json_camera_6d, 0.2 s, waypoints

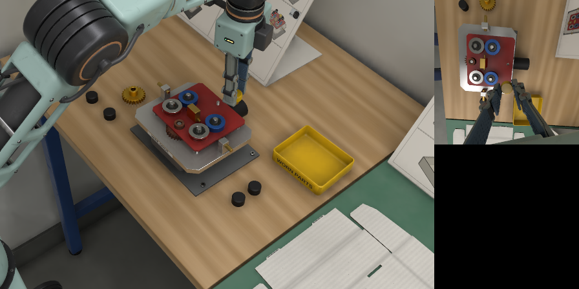R 34 -105 1134, -6 64 76, 50 -64 58, 26. Base. Camera 939, 6 -65 -75
{"arm": {"position": [0.034, -0.105, 1.134], "rotation": [-0.866, -0.415, 0.279, 0.496, -0.643, 0.584], "gripper": 0.026}, "base": [0.000, 0.000, 0.000]}

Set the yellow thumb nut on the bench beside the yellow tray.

{"arm": {"position": [0.054, -0.088, 1.119], "rotation": [-0.597, -0.634, 0.491, 0.800, -0.427, 0.421], "gripper": 0.016}, "base": [0.000, 0.000, 0.000]}
